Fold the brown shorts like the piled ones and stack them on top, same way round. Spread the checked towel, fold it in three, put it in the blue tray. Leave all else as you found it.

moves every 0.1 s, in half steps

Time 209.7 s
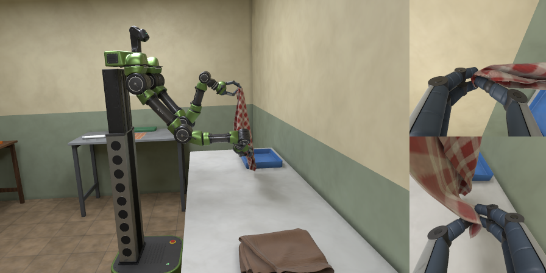C512 R569633706551554566585455471000t500494643i512504644m488502645e469588671 L560532745600505504495599488000t500503640i512493644m488495644e468587761

R521468449482506487500 L514512501488496506500
R520466447480506487500 L517512500488496506500m500514493
R520468447480508487500 L517514500485496506500t500484491
R518466446480508487500 L519514502485496506500
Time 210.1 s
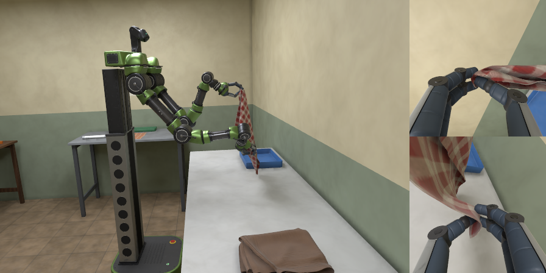C512 R574627696558557558580445474000t500494643i512503644m488502645e469588669 L564534745599510506492598480000t500503640i512492644m488496644e469586762

R517464445481508488500 L520516503484496508500
R517462445481508488500 L520518503483496510500i500518492
R517462445481510488500 L522518504483494510500
R515460444481510488500 L523520503482494511500
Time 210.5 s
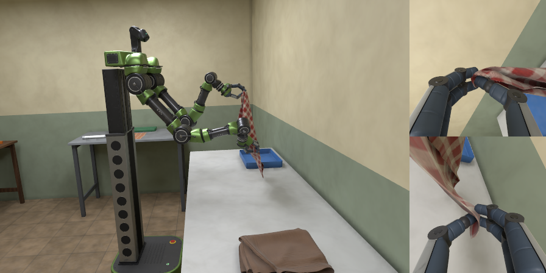C512 R577621685565559548574437477000t500494643i512503644m488502645e469588667 L568538745598516508487594470000t500503640i512493645m488496644e471585763

R512460444481510488500 L525522504480494510500t500483490i500518491m500514492
R509460444482510487500 L524524505479492511500
R508460446482510487500 L524526505478492513500
R505458446483510490500 L522526507476490515500
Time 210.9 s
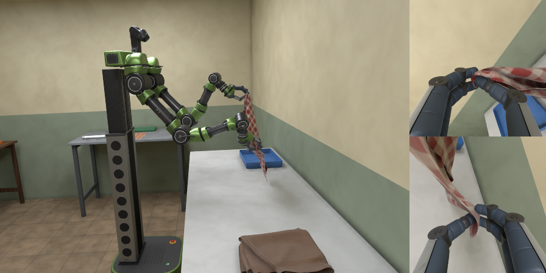C512 R579615676571559539569430479000t500494643i512503644m488502645e468588666 L572542745597523510483590459000t500502640i512493645m488496644e474583764

R505458446483512490500 L522530507476490515500
R504458448483512490500 L522532507475490516500
R503458450483512490500 L521534506475490516500
R500458450484510491500 L520534507475488519500
